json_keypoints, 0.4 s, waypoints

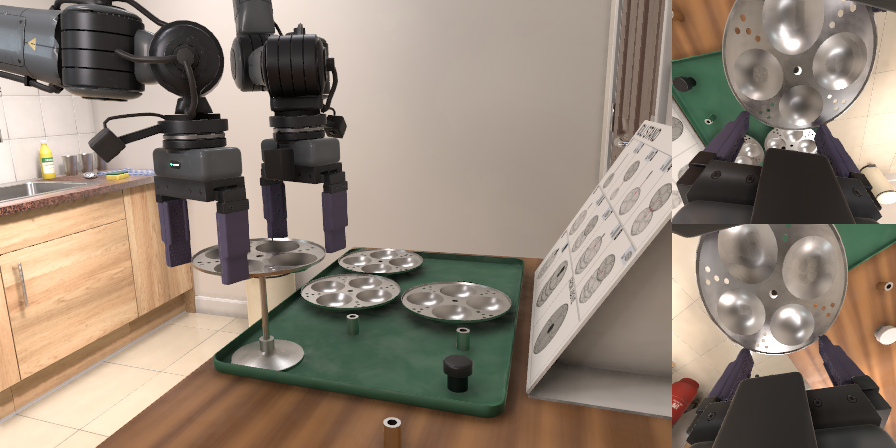R 224 -237 147, 0 -1 -100, 92 -38 0, 94. L 284 -100 145, 0 2 -100, -92 38 1, 94. Base. Camera 547 -708 308, -33 92 -22, 94 33 -4
{"right": {"points": [224.2, -235.3, 266.8, 170.9, -214.9, 146.8, 276.3, -258.5, 146.8]}, "left": {"points": [283.4, -102.1, 265.5, 230.8, -78.3, 145.8, 336.2, -121.8, 145.2]}, "base": [0.0, 0.0, 0.000]}

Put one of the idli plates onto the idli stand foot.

{"right": {"points": [225.9, -232.4, 255.2, 173.8, -210.1, 135.0, 279.0, -254.0, 135.3]}, "left": {"points": [281.6, -105.5, 254.5, 228.8, -83.7, 134.6, 334.1, -127.4, 134.5]}, "base": [0.2, 0.6, 0.000]}
